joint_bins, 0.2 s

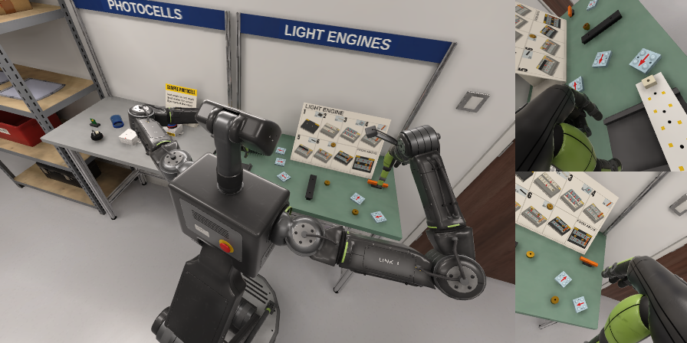R joints 119 78 -73 119 93 -99 40, 374 -338 347, 0 1 -100, 100 0 0, 96, tips 15 -12 123, 21 106 124, 4 106 125, -13 107 122, -28 104 102. L joints 100 73 -108 110 110 -49 -37, 425 259 85, 0 1 -100, -42 91 1, 36, tips 15 -11 125, 15 -83 126, 7 -43 75, -10 -40 66, -22 -39 59. Torso joints 421. Base. Camera -316 -264 870, 62 34 -70, 53 -85 5

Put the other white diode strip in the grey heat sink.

128 128 128 128 128 128 128 255 128 128 128 128 128 128 128 128 128 128 128 128 128 128 128 125 117 122 152 111 143 149 96 128 128 128 128 128 128 128 128 128 128 128 128 128 128 128 128 128 128 128
